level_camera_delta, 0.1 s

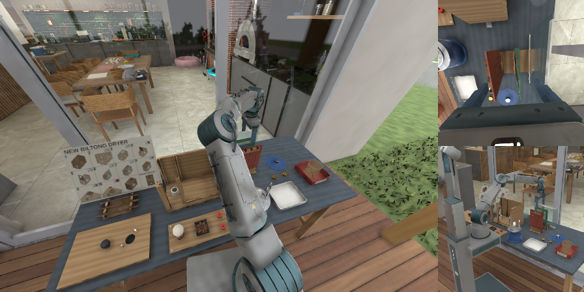R 161 495 676, 0 100 1, -30 0 95, 100. Base. Camera 759, 0 65 76, 100 0 0

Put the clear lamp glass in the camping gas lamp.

R434500510500500500500 B500500500
